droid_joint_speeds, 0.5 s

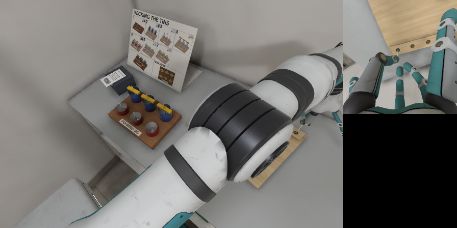R joints 10 67 42 0 68 -23, 800 -129 118, 5 0 -100, 97 22 5, 17, tips 0 -17 146, 110 -35 132, 10 13 147, -10 13 147, -112 -36 129. Torso joints 712. Base. Camera 269 -102 672, 36 49 -80, 69 -71 -12

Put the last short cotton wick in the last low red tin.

[0.02, 0.11, -0.14, -0.01, 0.02, 0.00, 0.89, 0.000, 0.000, 0.000, 0.000, 0.000, 0.000, 0.000, 0.000, 0.000, 0.000, 0.000, 0.000, 0.000, 0.000, 0.000, 0.000, 0.000, 0.000, 0.000]
